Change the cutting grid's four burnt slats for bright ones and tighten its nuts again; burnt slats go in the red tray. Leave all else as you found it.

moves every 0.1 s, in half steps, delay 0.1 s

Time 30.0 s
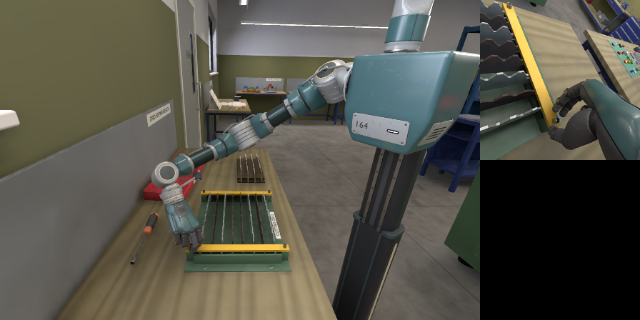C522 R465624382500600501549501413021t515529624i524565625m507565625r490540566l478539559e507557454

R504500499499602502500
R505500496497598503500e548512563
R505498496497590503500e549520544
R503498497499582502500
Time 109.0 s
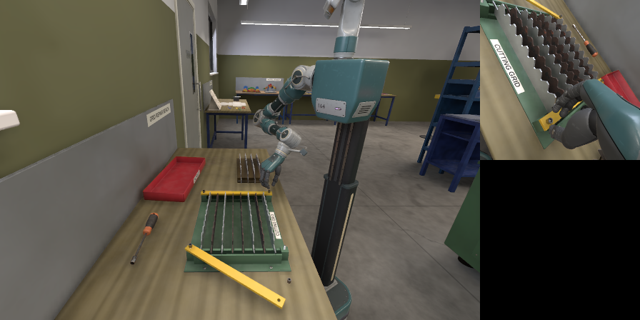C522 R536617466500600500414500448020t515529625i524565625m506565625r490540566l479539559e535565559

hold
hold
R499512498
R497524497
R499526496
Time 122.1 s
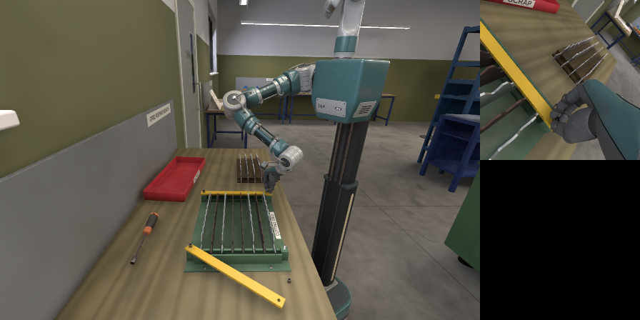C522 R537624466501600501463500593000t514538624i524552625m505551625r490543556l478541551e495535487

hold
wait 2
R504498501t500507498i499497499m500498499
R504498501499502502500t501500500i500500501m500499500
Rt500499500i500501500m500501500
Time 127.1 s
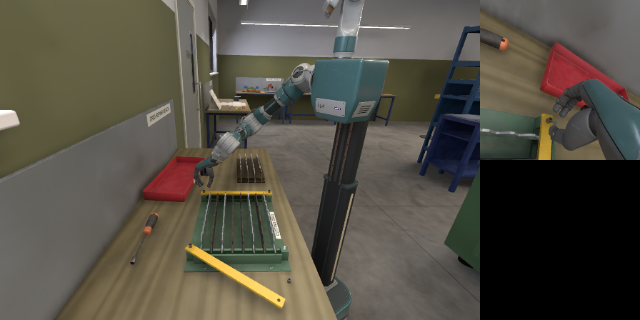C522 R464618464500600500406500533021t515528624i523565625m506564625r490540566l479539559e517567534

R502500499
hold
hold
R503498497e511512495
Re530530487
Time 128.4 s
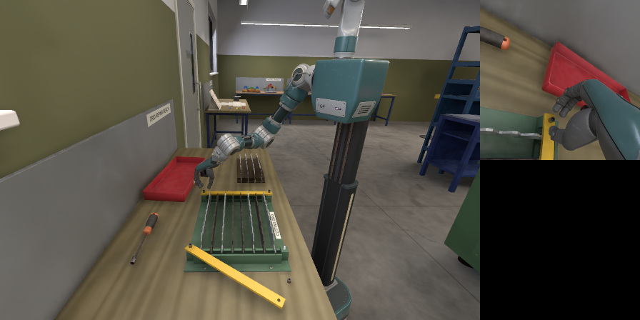C522 R464618464500600500406500533021t515528624i523565625m506564625r490540566l479539559e532580525

hold
R502500499500502500500
R499510502500516500500
R493522506500530500500
R495526504500524500500
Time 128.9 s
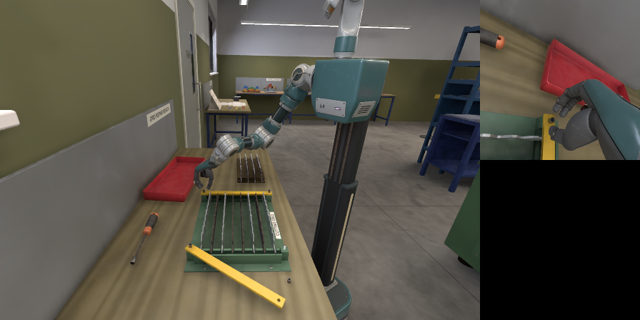C522 R463621464500600500410500544021t515528624i523565625m506564625r490540566l479539559e532581522

R499522502501512502500
R502512501
R504504501500502500500
hold
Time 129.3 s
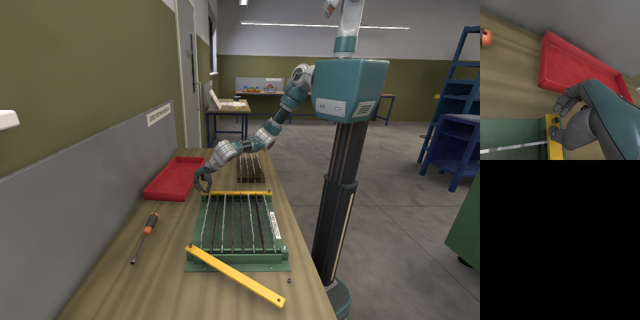C522 R462624465500600500413500549021t515528624i523565625m506564625r490540566l479539559e533582520

hold
R502498499500498500500t500502500i500499500m500498500
R502500499500496500500t500504500i500497500m500496500
Rm500496500
R504500499501496502500t500504500i500497500m500496500
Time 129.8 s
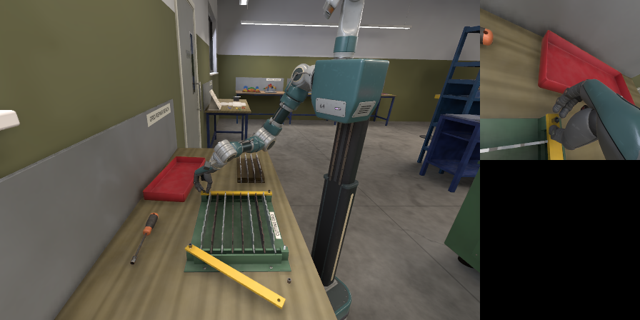C522 R462624465500600500412500548016t515531624i523563625m506562625r490540566l479539559e533582521

Rt500504500i500497500m500496500
R502500501500498500500i500497500m500496500
R502500501500498500500t500504500i500497500m500496500
R502500501500490500500t500504500i500497500m500495500
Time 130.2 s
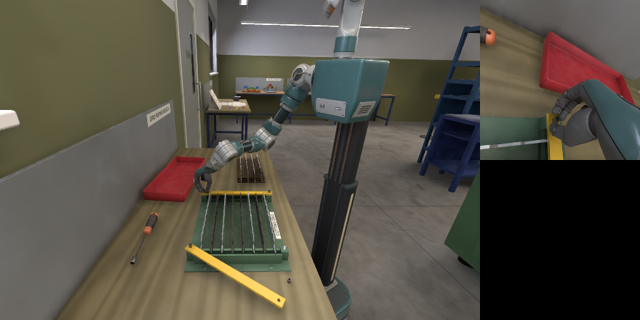C522 R463624465500600500411500546007t515535624i523559625m506556625r490540566l479539559e533582521

R502500499500464500500t500504500i500497500m500495500
R502500499500436500500t500499500i500496501m500495500
R502500501502414499500
R502500499502402499500i500495500e473446598
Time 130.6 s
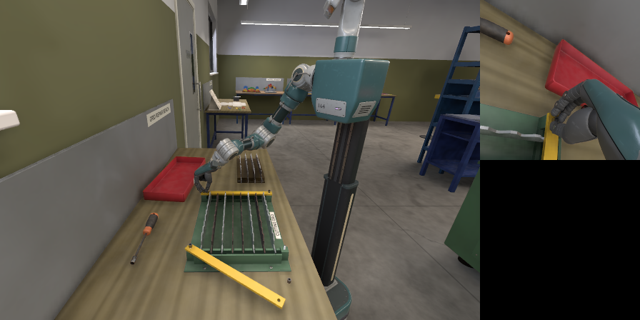C522 R462624465500600500401500514004t516535625i524556626m506553626r490540566l479539559e532578534

R503500497499398498500t499505499i500498499m500498499
R505502496499398498500t500511497i499496498m500496498r500500498l500500499
R508502498499402498500t502516495i498494497m499495497r500500497l500500497
R506500498499410498500t501515495i498493497m499494497r500500497
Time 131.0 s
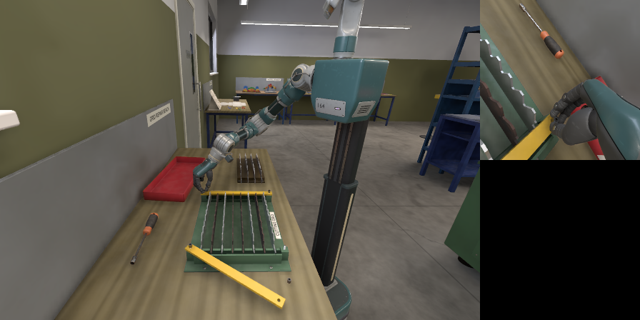C522 R463624464500600501419500442001t516537624i524554625m506550625r490540565l479539559e523563550

R504500499499418498500r500500497l501500497
R502500499499424498500i499492497m500496498r500500497
R502498499500428500500r500500497l501501498
R501498498500426500500r500500497l500500498
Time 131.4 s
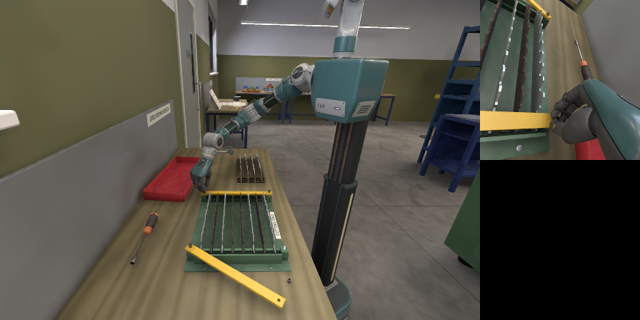C522 R463624464500600501466501406000t517538624i524554625m505549624r490540561l479539555e514553551

R503498497499418498500
R503500497499410498500m500497498r500501497l500500498
R503500497500404500500
R505498496500398500500
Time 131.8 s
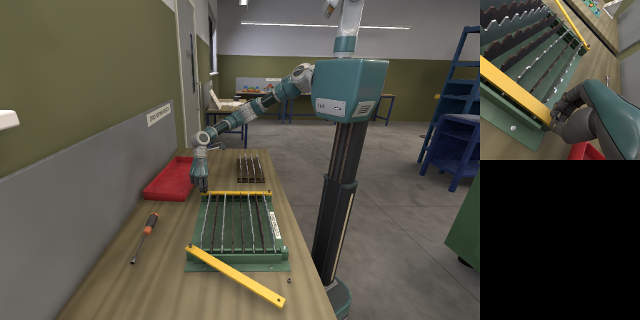C522 R463624464499600500536500407000t517538624i524554625m506549624r490541557l479540552e508554539

R505498496502396499500t499513495r499501499l500501499
R505498496504396499500
R506498498504396499500
R506498498502396499500t498513495m500498499r500502499l500501499
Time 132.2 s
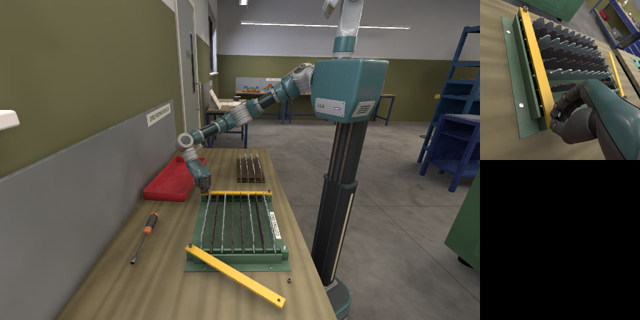C522 R463625464500600499591500458000t517538624i524554625m506548624r490542557l478541552e500551517

R506498498502398501500
R506498498504400501500
R504498499504408501500
R504498499504418501500e496484457
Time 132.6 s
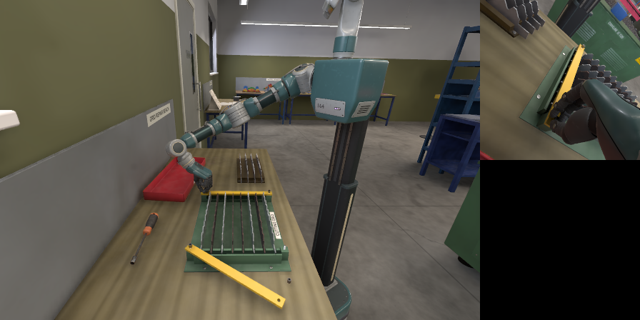C522 R463625464500600499598500521000t517538624i524554625m506549624r490543556l478542551e498548501

R504498501502444501500
R504498501
Rt498510497i498493497m500498499
R504498501502500499500t498508498i498494498m500499500
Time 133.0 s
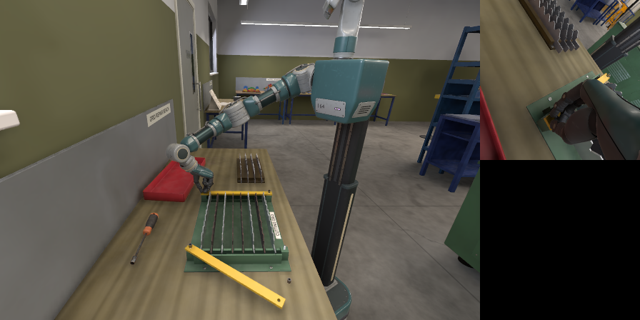C522 R463625463500600500586501551000t516538624i524554625m506549624r490543556l478542551e497546499

hold
hold
Rt499509497
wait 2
R507498502
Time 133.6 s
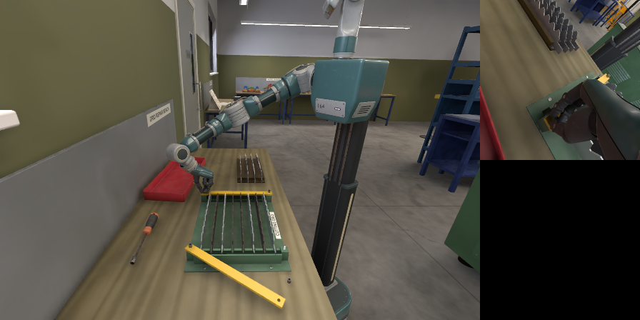C522 R463625464500600500586500551000t516538624i524554625m506549625r490543556l478542551e497546499

hold
Rt499511496i498493497
Rt499513495
Rt499514495i498492497m500498499
Rt499510497i499495498m500499499
R505498503t500502500i500499500m500499500
Rt500499500i500501500m500501500
R503496503500502500500t500499500i500502500m500502500
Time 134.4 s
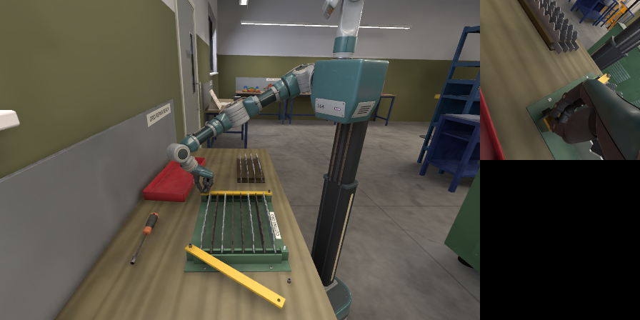C522 R463625464500600500586500551000t516536625i524554626m506549625r490543556l478542551e497546500

Rt500498500i500502500m500503500
R501498502500504500500t500498500i500503500m500503501
R502498501500516500500t499494499i500506500m500511500r500499502l500499501
R502498501499544502500t499493499i500508500m500516500r500497504l501497503
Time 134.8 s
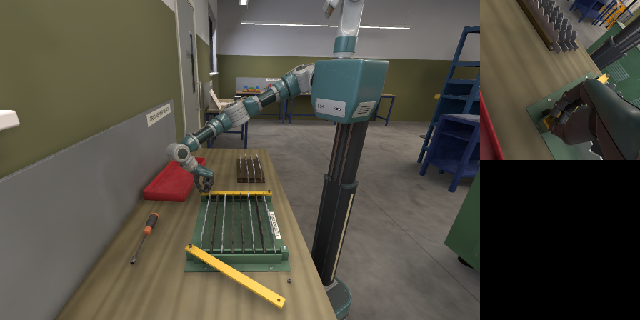C522 R463624464500600500589500546009t516533625i524558625m506554625r490543556l478541551e497547500

R503498503499572502500t499496500m501516500r500499505l501498505
R504498501498590501500m501506500r500499503
R506498498498600501500m500499500r500500502l500500502
R506498498498604501500r500500502l500500502
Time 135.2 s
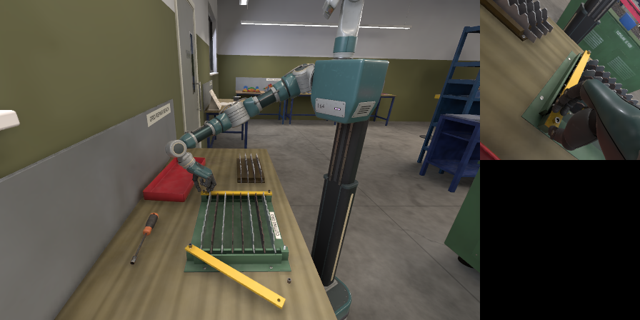C522 R463624464500600500600500495023t515528625i524565625m506568625r490541561l479539556e499550510

R504498501498604501500m500498501r500500502e522518596
R504498499498604501500r500500502
R504498499497604503500r500500502l500500502
R504500499497602503500r500500502
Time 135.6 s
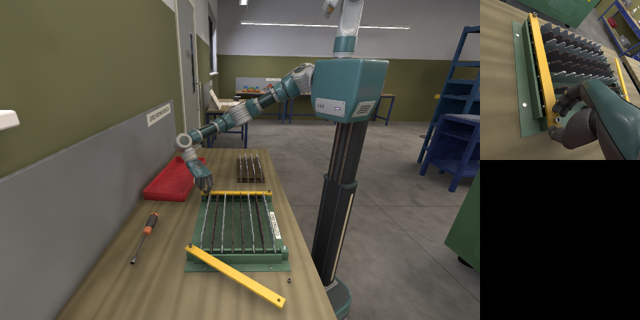C522 R463624465500600501567501426021t515528625i524565625m506565626r490541563l478539557e505554532

R504498499496600501500r500500502
R503498497498596501500l501500501e533494576
R503498497499588502500r500499501
R505498496499580502500
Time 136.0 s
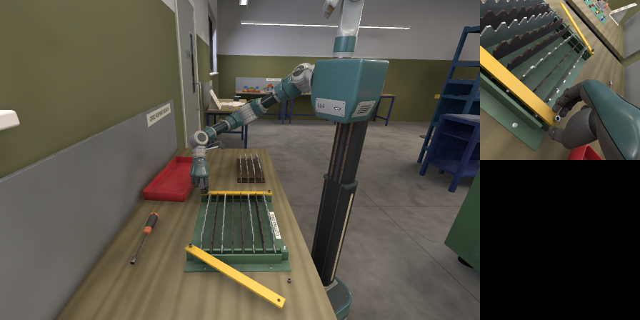C522 R463624465500600501493501400021t515528625i524565625m506565626r490541566l479539559e513553549

R505498496499574502500
R505500496498572501500
R507500494498574501500e535536504
R507498494498582501500e556570483
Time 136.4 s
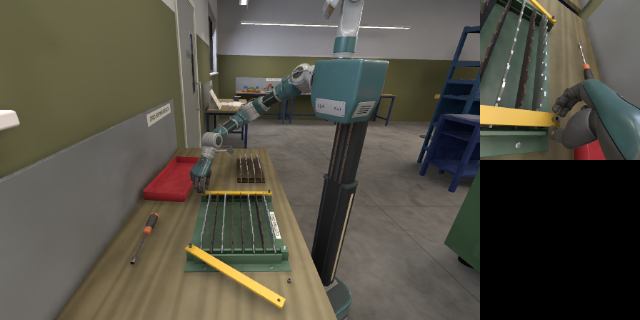C522 R463624464500600500447500415021t515528625i524565625m506565626r490540566l479539559e518556553

R503498497501592502500e563584465
R500500500501600502500
R500500500501604502500
R502500499501602502500
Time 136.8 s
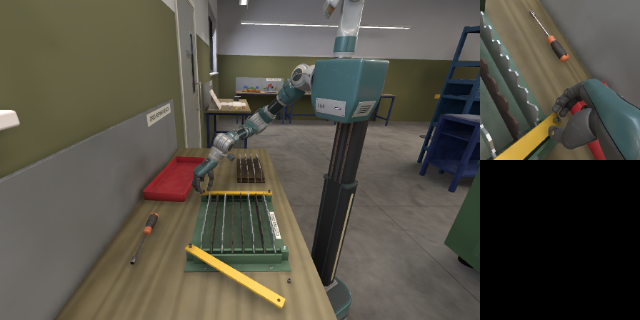C522 R463623464500600499405500468021t515528625i524565625m506565626r490540566l479539559e530573542

R501500498501600502500
R502500499500590500500e511536403
R504500499502576499500
R504500499502544499500
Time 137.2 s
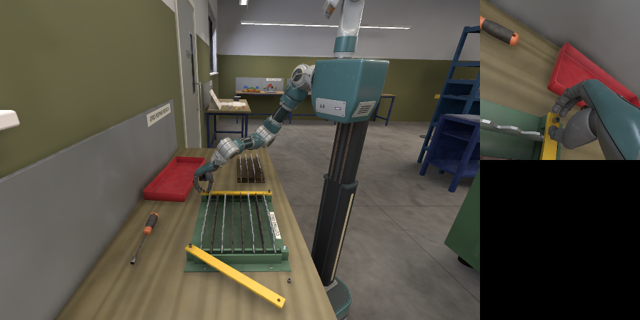C522 R463624465499600499407500537021t515528625i524565625m506565626r490540566l479539559e534582522

R504498499502516499500
hold
R504500499
hold
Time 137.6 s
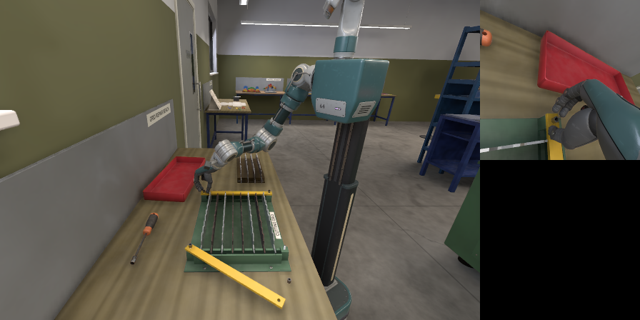C522 R463624465500600500413500549021t515528625i524565625m506565626r490540566l479539559e534583520

hold
R501498498
R501498496
hold
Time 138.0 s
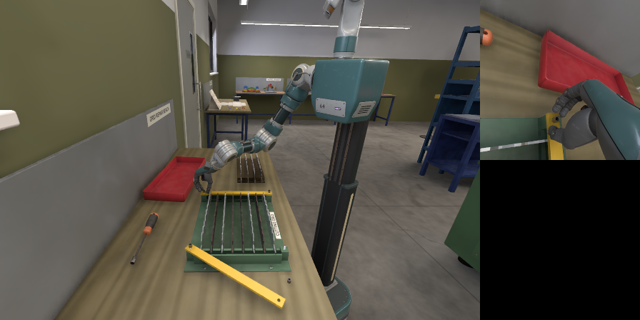C522 R463624465500600500413500549021t515528625i524565625m506565626r490540566l479539559e534582519

hold
hold
R502500501500508500500t500506500i500495500m500494500
R502502501500518500500
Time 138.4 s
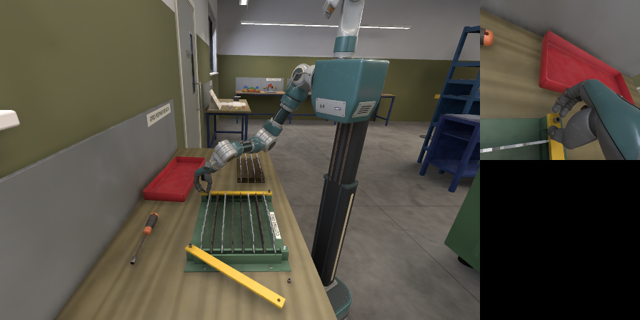C522 R463624464500600500413500549021t515529625i524565625m506565626r490540566l479539559e534583519

R502502501500522500500t500506500i500494500m500494500
R502500501500520500500t500505500i500494500m500494500
Rt500506500i500494500m500494500
Rt500506499i500494499m500499499
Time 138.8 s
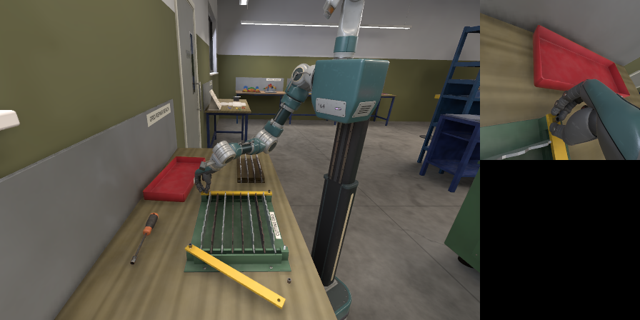C522 R463624465500600500421500561006t515536625i524557626m506557626r490540566l479539559e534583515

R502502499500498500500t500503499i500498500m500497499
R502502499500490500500t500508497i499498499m500495498r500500499l500500499
R502502501502462499500t501513495i498496498m499492496r500500497l500500497
R502502501502432499500t501515494i498494497m499492496e494484579
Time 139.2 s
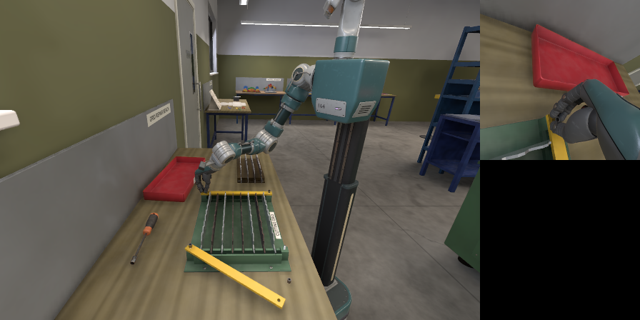C522 R462624465500600500417500556002t515537625i524553625m507556626r490540565l479539559e534583518

R502500501500410500500r500500497l501501497
R502500501500398500500t500513495r500500497
R502500501500392500500r500500497l501501498e472442609
R502500499500392500500
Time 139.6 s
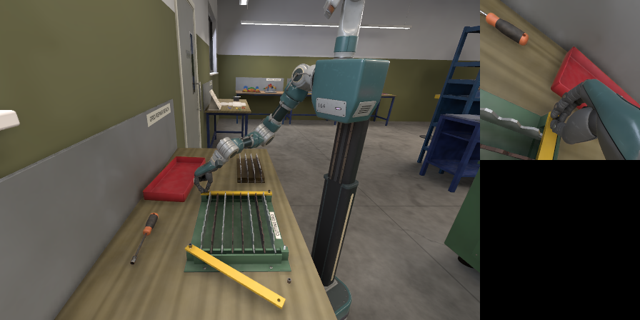C522 R463624465500600500400500492000t516538624i523553625m506554625r490540561l479540555e530574540

R502500499500396500500m500495498r500500497l500500498
R502500499500400500500
R502498499500408500500t499513496r500501497l500500498
R502498499498418501500
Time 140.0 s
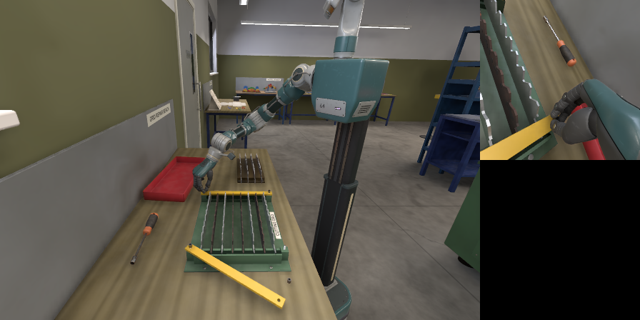C522 R463624464500600501433501426000t516538624i523553625m506553625r490540558l479540553e520559551

R502498499498424501500
R502498499500424500500t499514495r499501499l500501499
R501500498499420498500
R501500498499412498500
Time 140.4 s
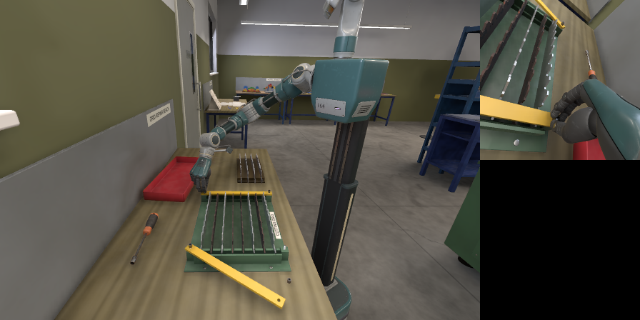C522 R463624464500600501492501400000t516538624i523553625m506553625r490541557l478541551e513554548

R501498498500404500500t498514495m500496498r500502499l500501499
R503498497500398500500
R503498497500394500500
R503498497499392498500
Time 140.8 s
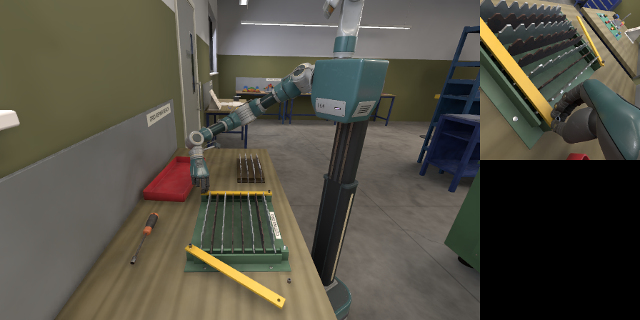C522 R463624464499600500553501415000t515539624i523553625m506554625r490543556l478542551e505554531

R505498496501392498500
R505498496502392499500
R505498496502392499500
R505498496502394499500
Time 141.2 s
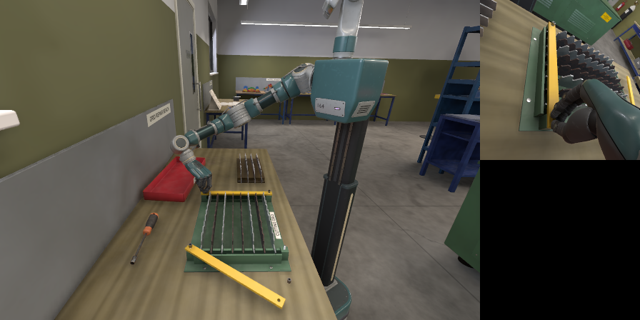C522 R463625464500600500598500478000t514539624i523553625m506554625r490543556l478542551e499550509

R505498496502400499500
R505498496502412499500e496482453
R506498498502436499500
R506498498502468499500
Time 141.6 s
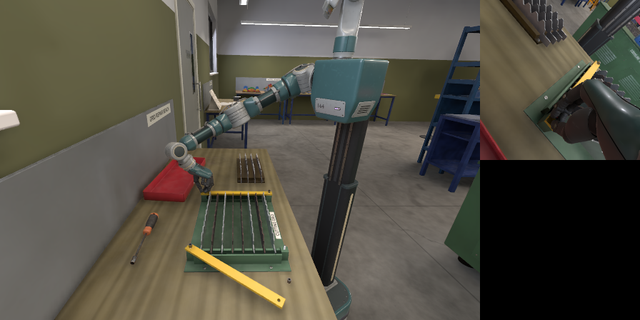C522 R463625464500600500590500544000t514539624i523553625m506554625r490543556l478542551e497547499

hold
hold
Rt500510497i499496499m500496498
R506496500t500503499i500499499m500499499
R506496500500502500500t500499500i500501500m500501500
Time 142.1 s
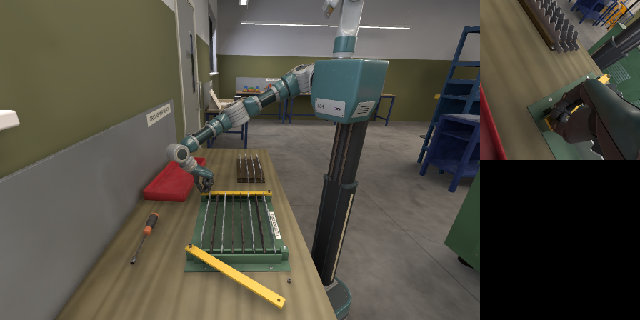C522 R463625464500600500586500551001t514538624i523554625m506555625r490543556l478542551e497546499

R504496501t500499500i500501500m500501500
R504496499498504501500t500499500i500502500m500502500
R504496499498510501500t500499500i500502500m500503500
R504498501500538500500t500495500i500506500m500507500r500499501l500499501
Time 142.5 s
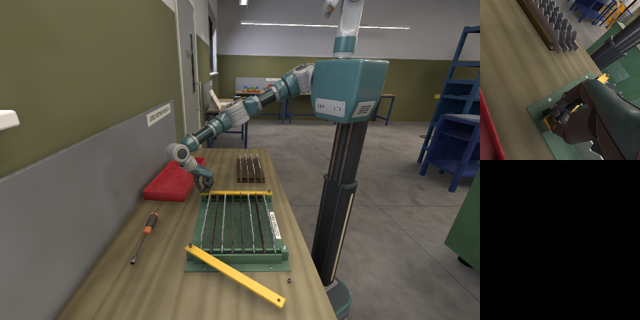C522 R463624464500600500587500549005t514536625i524556625m506557625r490543556l478542551e497546500

R504500501501568502500t500493500i500510500m500508500r500499502
R504500501499588502500i500509500r500498506l501498505
R504498501498598501500i500504500r500499504l501499504
R505498503498602501500t501499500r500497504l501499506
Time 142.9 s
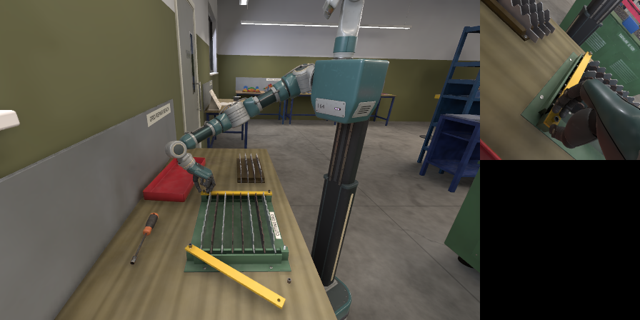C522 R463624464499600500600501498020t514530625i524566625m506565625r490541560l478540554e498550509

R504500501498602501500i500499500r500498503l500499504e520520594
R504498501498604501500r500499503
R504498499498604501500l500500502
R504498499497604503500r500500502
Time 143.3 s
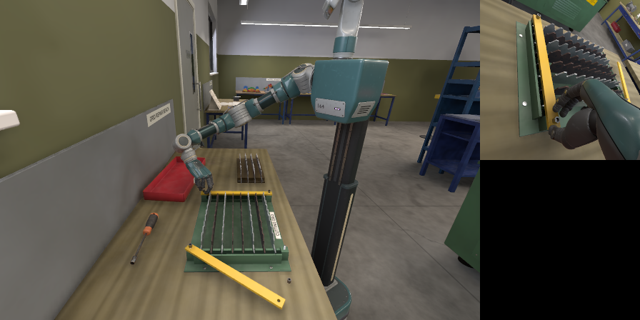C522 R463624464500600501570500429021t515529624i524565625m506565625r490539564l478539559e504554530

R504498499497602503500r500501502
R504498499499598502500
R503498497499592502500e530488564
R503500497499584502500
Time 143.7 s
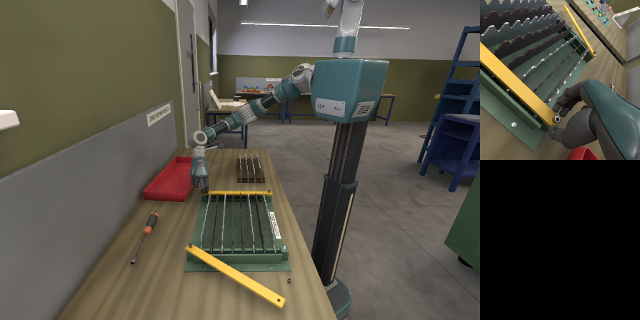C522 R463624464500600501503501400021t515529624i524565625m506565625r490540566l478539560e513554548

R505500496498578501500
R505500496498574501500
R505498496498572501500
R505498496499578502500e540550494
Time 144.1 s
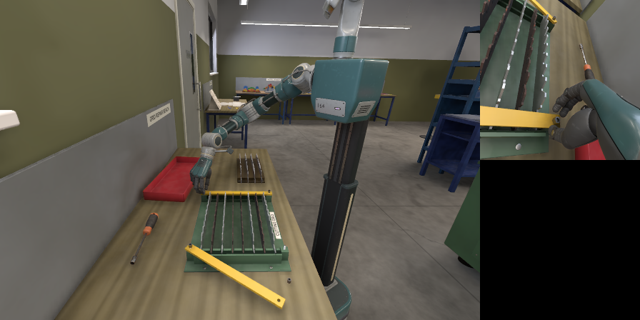C522 R463624464500600500448501414021t515529624i524565625m506565625r490540566l478539560e517556552

R503498497501588502500
R502500499501596502500
R500500500501602502500
R500500500501602502500
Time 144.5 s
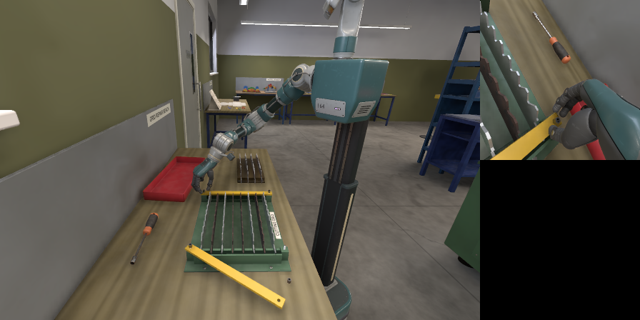C522 R463624464500600500403500474021t515529624i524565625m506565625r490540566l478539560e527571543

R501498498501600502500
R503500497501592502500
R504500499502580499500e505526413
R504500499502552499500
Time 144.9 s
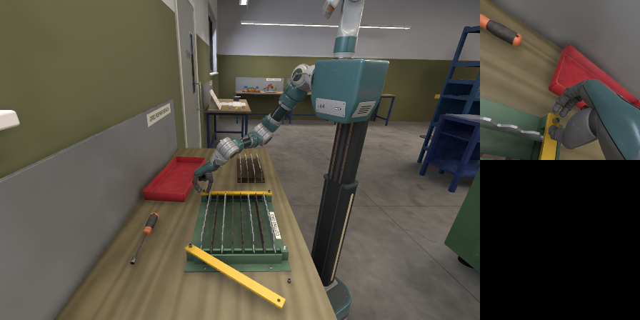C522 R463624464500600499409500541021t515529624i524565625m506565625r490540566l478539560e532580524

hold
R504500501
hold
hold
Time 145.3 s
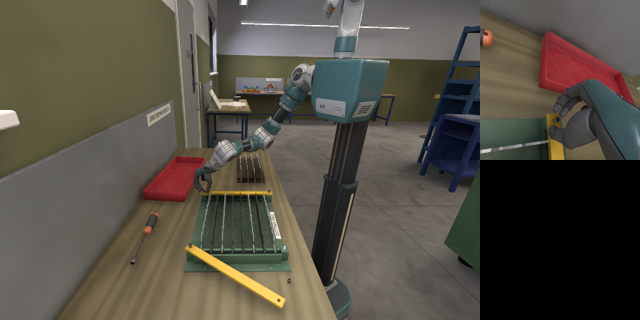C522 R463624465500600500413500549021t515529624i524565625m506565625r490540566l478539560e531581522

hold
R502500499t500505500i500497500m500496500
Ri500496500m500495500
R502500501t500505500m500495500
